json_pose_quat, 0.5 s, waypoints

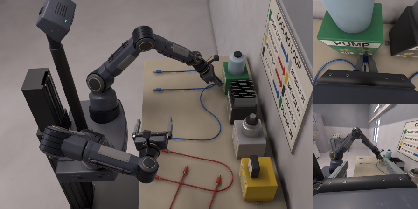R 343 -250 368, 10 99 -7, 99 -9 14, 110. L 665 278 59, 63 0 -78, -2 -100 -2, 14. Base. Camera 415 -1143 1386, -4 69 -72, 100 0 -6
{"right": {"position": [0.343, -0.250, 0.368], "rotation": [0.421, -0.509, -0.525, -0.536], "gripper": 0.110}, "left": {"position": [0.665, 0.278, 0.059], "rotation": [0.004, -0.943, 0.014, -0.333], "gripper": 0.014}, "base": [0.000, 0.000, 0.000]}

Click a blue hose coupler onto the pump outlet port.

{"left": {"position": [0.681, 0.278, 0.060], "rotation": [0.004, -0.942, 0.013, -0.336], "gripper": 0.000}}
